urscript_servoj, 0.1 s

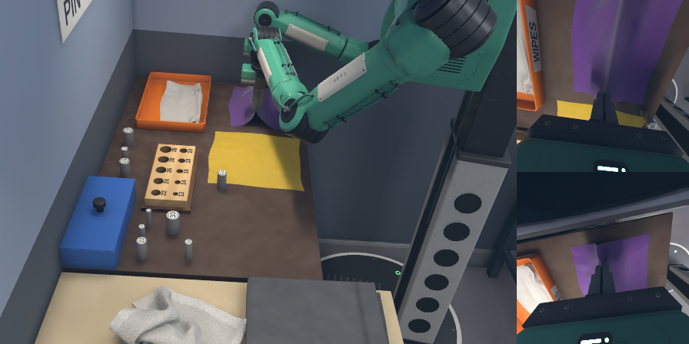R joints 6 19 1 102 20 -105 84, 499 -364 64, 5 1 -100, -98 -17 -5, 2. L joints 36 -12 -66 71 26 -96 -13, 469 -188 64, 4 0 -100, -98 -17 -4, 2. Torso joints 796. Base. Camera 272 1252 899, 9 -80 -60, -98 -18 8
servoj([0.0980, 0.3234, 0.0178, 1.7850, 0.3442, -1.8244, 1.4596]) # right
rq_move(251) # right
servoj([0.6291, -0.2085, -1.1565, 1.2479, 0.4510, -1.6749, -0.2327]) # left
rq_move(250) # left
set_torso([0.796])
set_base([0.000, 0.000, 0.0000])

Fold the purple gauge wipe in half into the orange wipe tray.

servoj([0.1015, 0.3266, 0.0372, 1.8363, 0.3601, -1.8571, 1.4631]) # right
rq_move(246) # right
servoj([0.6428, -0.2054, -1.1574, 1.3021, 0.4413, -1.7242, -0.2122]) # left
rq_move(245) # left
set_base([0.000, 0.000, -0.0004])
